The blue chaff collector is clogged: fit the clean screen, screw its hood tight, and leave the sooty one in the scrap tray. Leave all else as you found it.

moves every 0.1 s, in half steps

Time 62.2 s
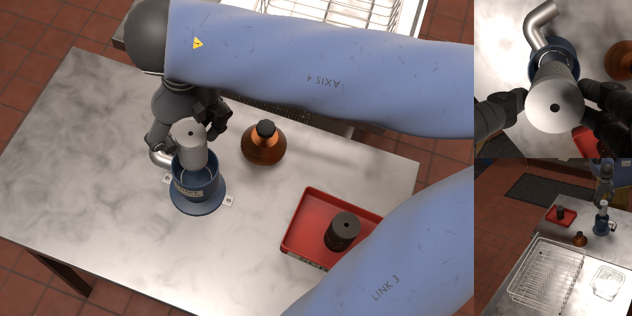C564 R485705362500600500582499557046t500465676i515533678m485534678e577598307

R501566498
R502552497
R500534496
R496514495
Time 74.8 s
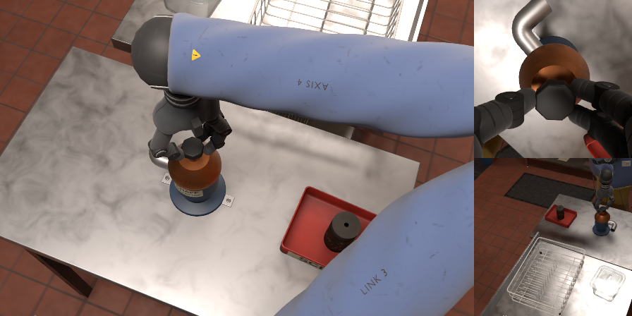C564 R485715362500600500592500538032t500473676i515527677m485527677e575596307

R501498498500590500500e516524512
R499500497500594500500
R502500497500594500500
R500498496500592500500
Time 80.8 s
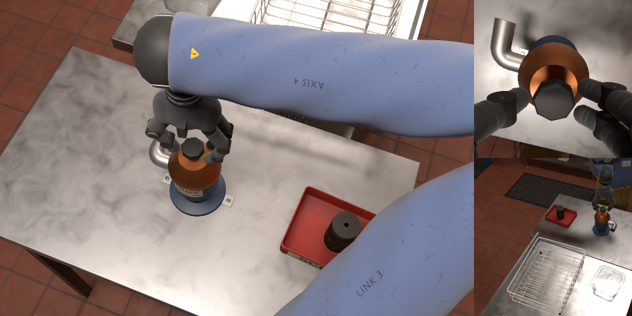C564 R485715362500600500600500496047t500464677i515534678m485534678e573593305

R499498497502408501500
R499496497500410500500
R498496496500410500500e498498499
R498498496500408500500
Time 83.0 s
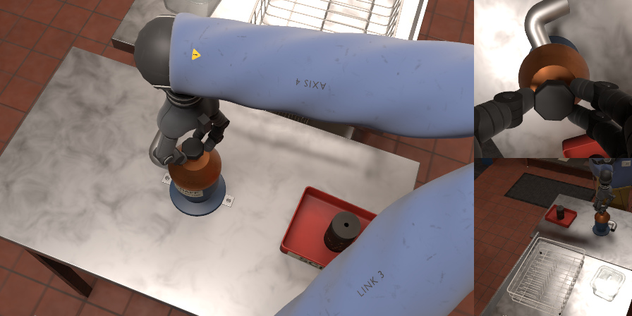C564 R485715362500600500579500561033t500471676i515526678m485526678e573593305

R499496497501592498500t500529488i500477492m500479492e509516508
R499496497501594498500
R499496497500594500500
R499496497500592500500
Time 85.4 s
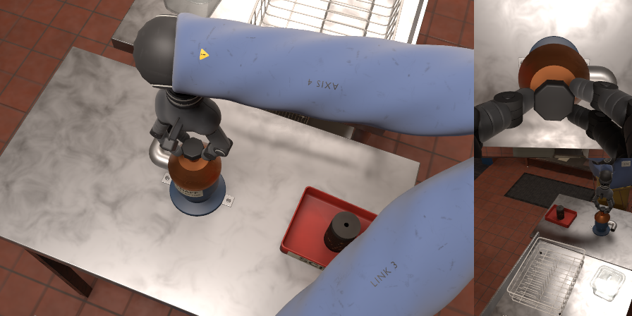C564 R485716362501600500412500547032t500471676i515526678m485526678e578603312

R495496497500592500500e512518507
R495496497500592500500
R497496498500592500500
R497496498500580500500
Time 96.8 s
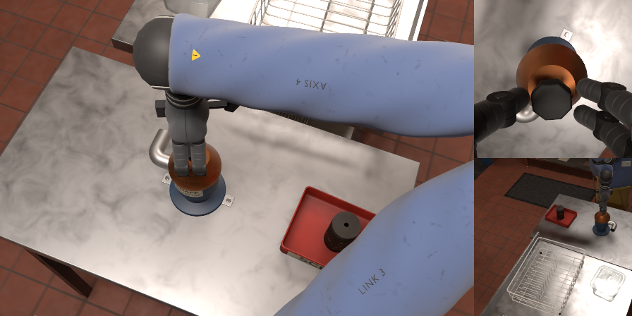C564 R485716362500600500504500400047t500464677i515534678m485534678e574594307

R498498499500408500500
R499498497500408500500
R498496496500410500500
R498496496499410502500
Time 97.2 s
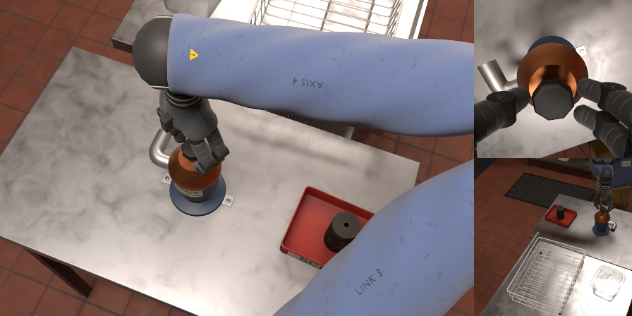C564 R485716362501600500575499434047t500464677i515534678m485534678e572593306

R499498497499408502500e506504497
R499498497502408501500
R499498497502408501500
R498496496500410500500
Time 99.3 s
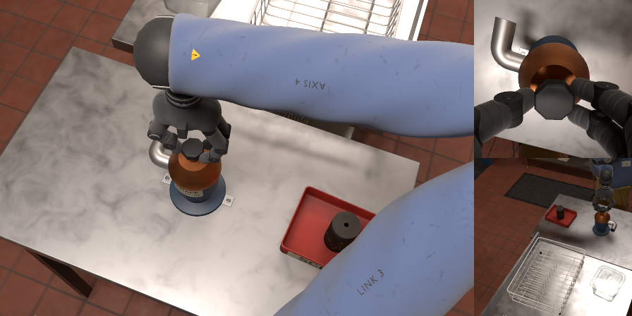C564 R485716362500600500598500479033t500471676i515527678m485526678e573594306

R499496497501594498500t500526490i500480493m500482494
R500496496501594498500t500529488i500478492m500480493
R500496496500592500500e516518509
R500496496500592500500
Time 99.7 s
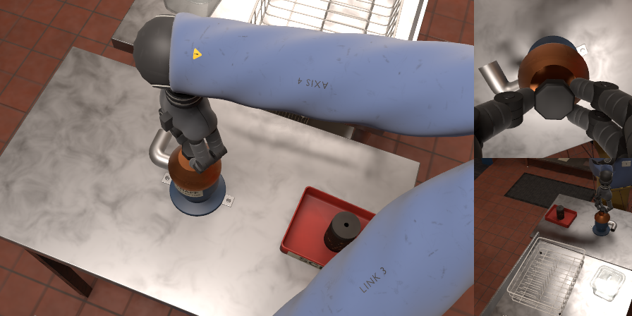C564 R485716363500600500567500426032t500471676i515526678m485526678e575595307

R500496496500594500500
R498496495501594498500
R498496495501592498500
R498496495500592500500e509516508
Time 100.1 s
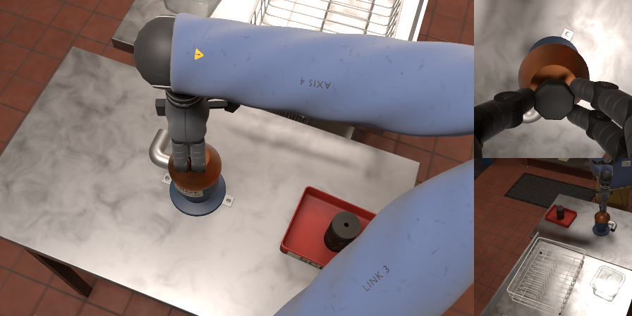C564 R485716363500600501493501400032t500471677i515526678m485526677e575597308

R498496495500592500500
R498496495500592500500
R497496494500592500500e508514507
R497496494498594499500
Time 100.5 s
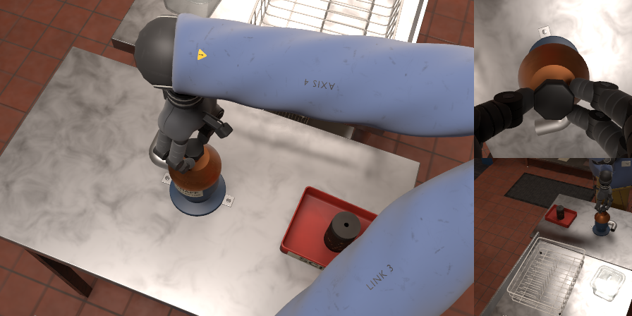C564 R485716363500600501429500430032t500471677i515526678m485525677e577599309

R497496494498594499500
R497496494500592500500e510516506
R497496494500592500500
R497496494500592500500
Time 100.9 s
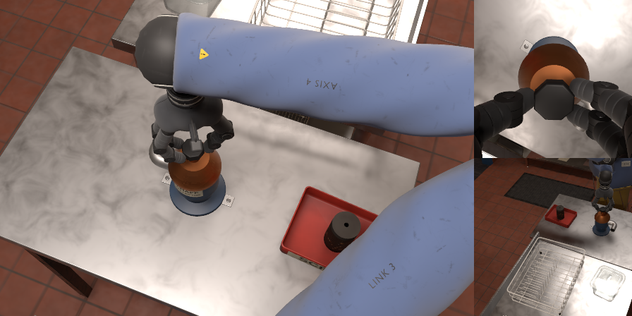C564 R485716363500600500400500494032t500471677i515526678m485526677e578601310

R496496495500592500500
R496496495500592500500e509516508
R496496495500592500500
R496496495500592500500
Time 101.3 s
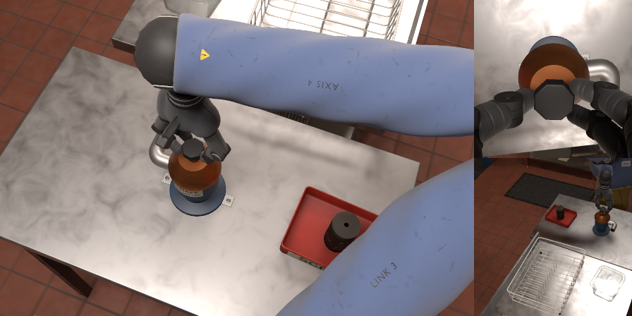C564 R485716362500600500420500560032t500471676i515526678m485526677e578602311

R496496495500592500500
R495496497500592500500e509516508
R495496497500592500500
R495496497500568500500
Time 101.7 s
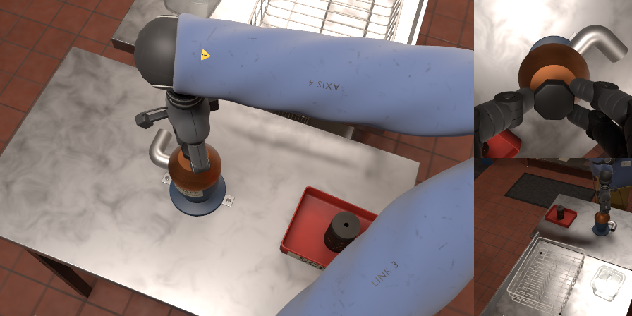C564 R485716362500600500477500597032t500471676i515526678m485526677e579604312

R497496498500530500500
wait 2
Rt500521492i500485495m500486495
Rt500506498i500495499m500496499
Rt500499500i500501500m500501500
R495498497500492500500t500498500i500502500m500502500
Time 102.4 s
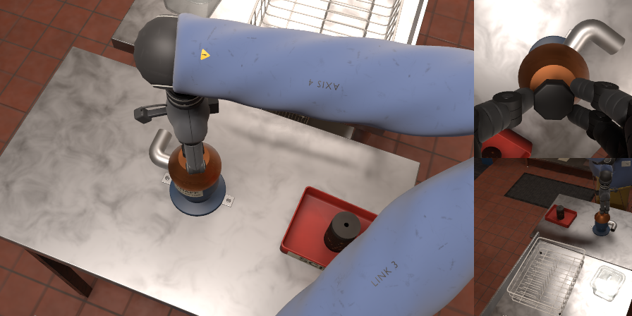C564 R485716362500600500483500599035t500470677i515527678m485526678e579604312

R495498497500460500500t500497500i500503500m500503500e495488493
R498498496500424500500t500497500i500505500m500504500
R499496497500410500500t500496500i500506500m500506500
R499496497500408500500i500504500
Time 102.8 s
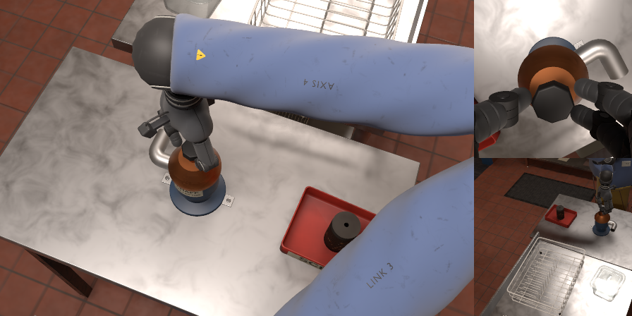C564 R485716362500600500439500579044t500466677i515532678m485531678e577600310

R501498498500408500500t500499500
R499498497500408500500e505504498
R498496496500408500500
R498496496500408500500
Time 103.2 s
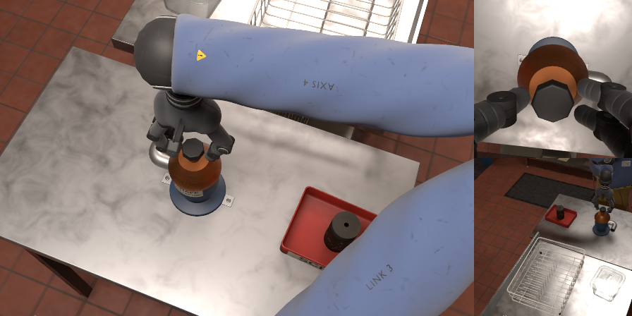C564 R485716362500600500402500520047t500464677i515534678m485534678e577599309

R498496496500408500500
R499498497500408500500
R499498497500408500500
R498496499500408500500e503502499
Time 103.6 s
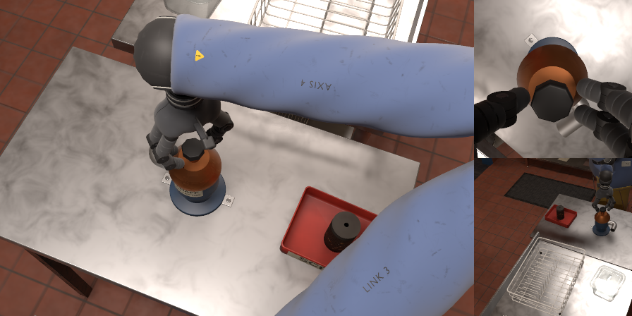C564 R485716362500600500413500451047t500464677i515534678m485534678e575597308

R498496499500408500500
R499498497500408500500
R498498496500408500500
R498498496500408500500
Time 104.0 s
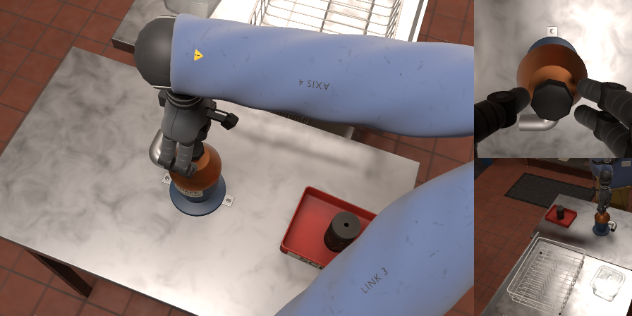C564 R485716362500600500467500405047t500464677i515534678m485534678e574595307

R499496497500408500500
R499496497500410500500e505502498
R498496499500410500500
R498498499500408500500
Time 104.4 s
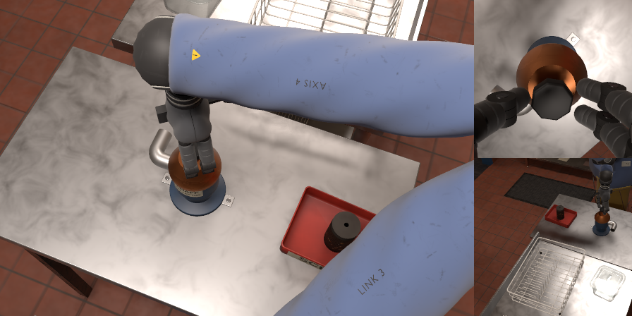C564 R485716362500600500537500407047t500464677i515534678m485534678e573594306

R498498496502408501500
R498496496502408501500
R499496497500408500500
R499498497500408500500
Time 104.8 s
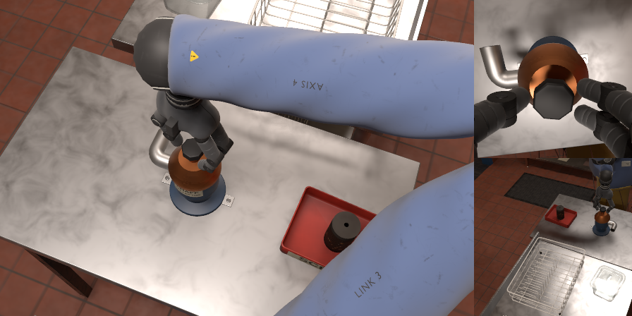C564 R485716362500600500589500455047t500464677i515534678m485534678e572591305

R499498497500408500500e503502499
R499496497500410500500
R498498496500434500500
R498498496500470500500
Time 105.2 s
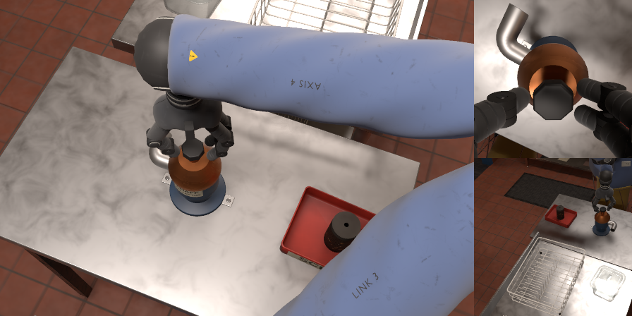C564 R485716362500600500599500516047t500464677i515534678m485534678e571590304

hold
hold
Rt500506500i500495500m500496500
R499496497500502500500
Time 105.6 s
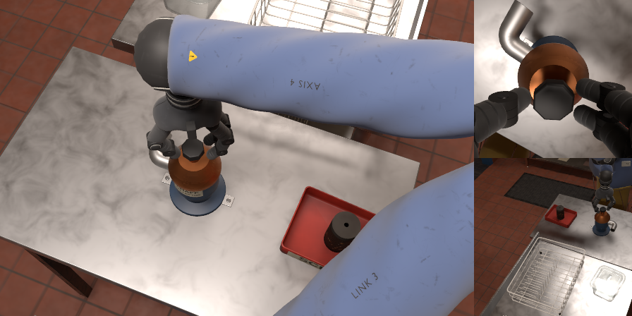C564 R485716362500600500598500519045t500466677i515533678m485534678e571590304

Rt500506500i500495500m500496500
Rt500501500i500495500m500496500
Ri500495500m500496500
Ri500499500m500496500
R498496496500502500500t500500499m500496500
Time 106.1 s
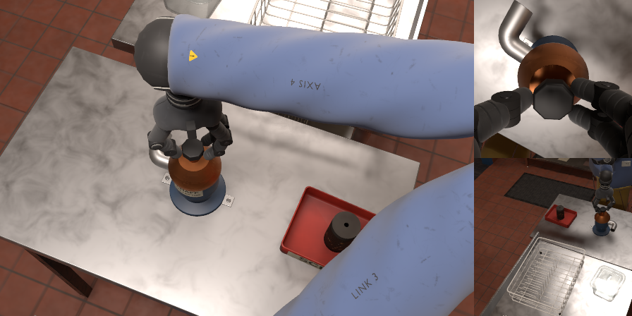C564 R485716362500600500598500519037t500468677i515528678m485527678e571590304

Rm500496500
Rt500507498i500495498m500497499
R498498499500506500500t500517495i500486496m500490497e509512508
R498498499500540500500t500522493i500482495m500485495e519526515
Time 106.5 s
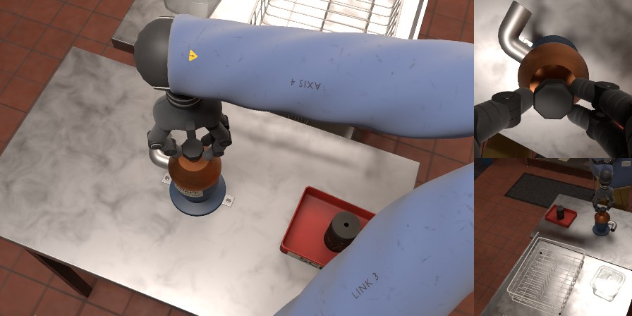C564 R485716362500600500599500516034t500470676i515527678m485526678e571591304

R499496497500576500500i500483495m500485495
R499496497501590498500t500523492i500481494m500483494
R498496496501592498500t500526490i500480493m500481493e511514509
R499496497500594500500t500529489i500478492m500479493
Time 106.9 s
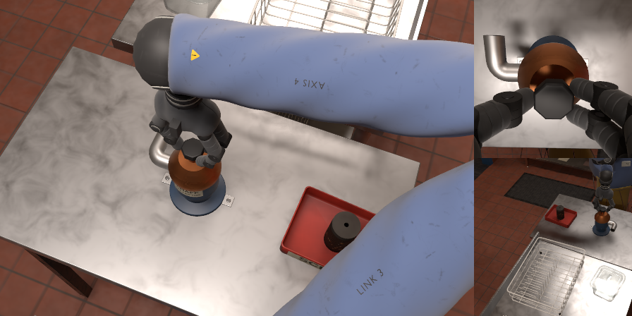C564 R485716362500600500588500453032t500471676i515526678m485525678e573594306

R499496497500592500500t500528489i500477492
R499496497501592498500
R499496497501592498500
R500498496500592500500e512516507
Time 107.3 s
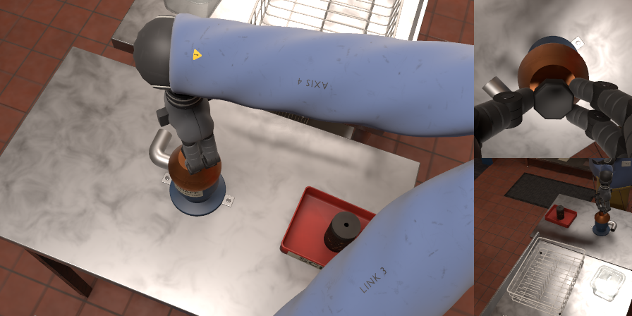C564 R485716362500600500544500410032t500471676i515526678m485525678e574595307

R500498496500592500500
R500496496500592500500
R498496495501592498500e508516509
R498498495499592497500
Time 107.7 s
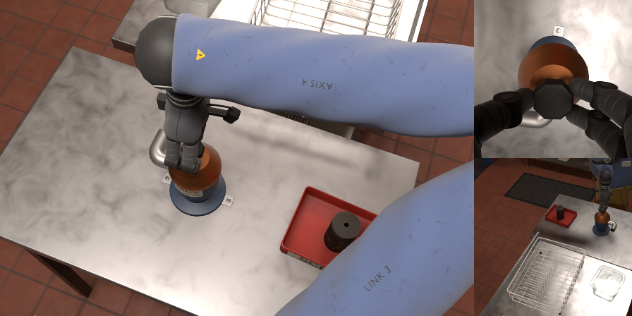C564 R485716363500600501466501406032t500471676i515525678m485524678e576598309

R498498495500592500500
R498496495500592500500
R498496495500594500500
R498498495500592500500
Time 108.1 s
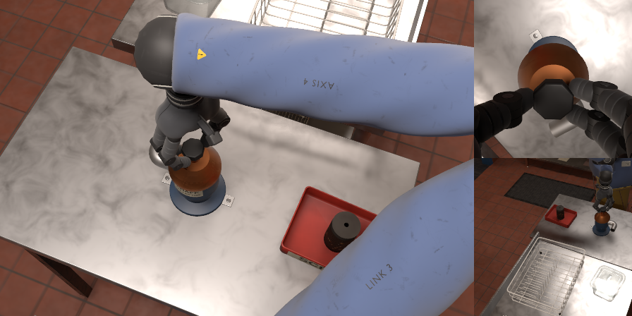C564 R485716363500600500412500453032t500471676i515525678m485524678e577599309

R498498495500592500500e509516508
R497496494498592499500
R497496494498590499500
R497498494500592500500e509516508
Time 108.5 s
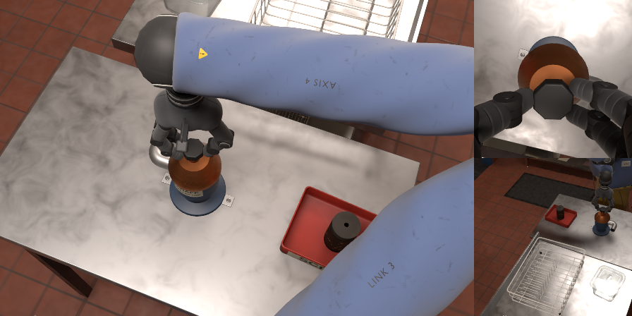C564 R485716363500600500402500522032t500471676i515525678m485524678e577600310

R497498494500592500500
R496498495500590500500
R496498495500578500500
R496498495500562500500e508514507
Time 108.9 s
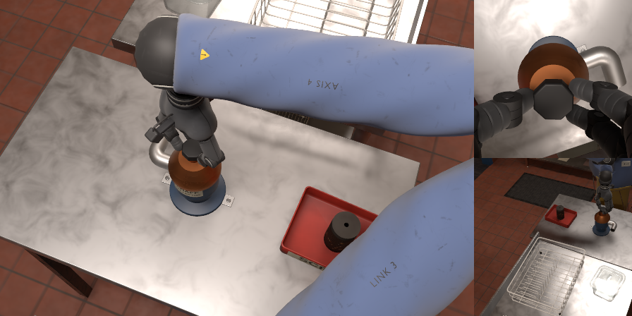C564 R485716362500600500432500573032t500471676i515525678m485525678e578602311

R496498495500546500500
R496498495500534500500
R496498495500520500500
hold
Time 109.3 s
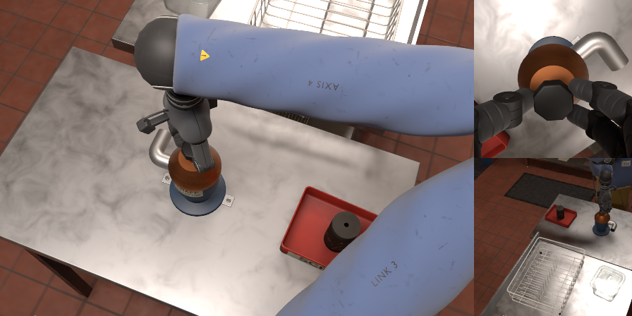C564 R485716362500600501458499591032t500471676i515525678m485525678e579603312

Ri500479492m500478491
hold
Rt500521492i500484494m500483494
Rt500507498i500494499m500494499
Rt500499500i500501500m500501500
R498498496500502500500t500498500i500502500m500502500
R499494497t500497500i500503500m500503500
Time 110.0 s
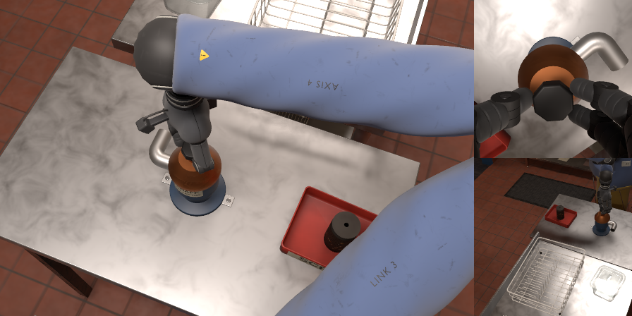C564 R485716362500600500459500591037t500468676i515527678m485528678e579603312

R499468497t500497500i500504500m500504500
R499440497t500488500i500515500m500513500
R498424496t500481500i500521500m500520500
R498420496t500476500i500525500m500525500e488462461
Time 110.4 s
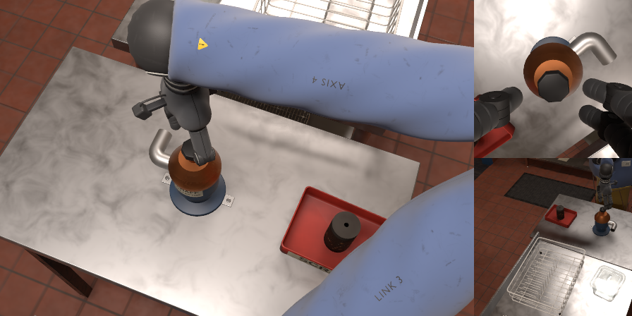C564 R485703362500600501459499591068t500453677i515544678m485543678e579599306

R497428498t500474500i500526500m500526500e477452455
R497446498t500483500m500519500e480462466
R498470499e492484486
Re501500498
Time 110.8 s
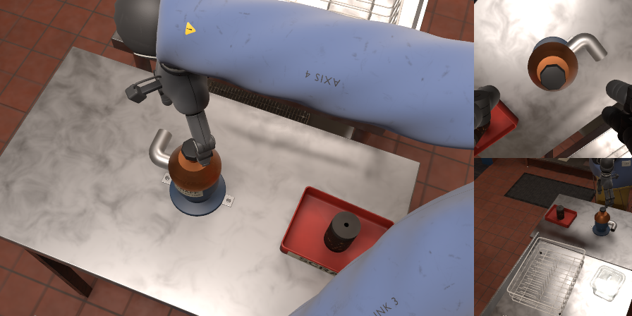C564 R485693362500600500459499591110t500432677i515565679m485566678e575590299

hold
Ri500501500
hold
hold
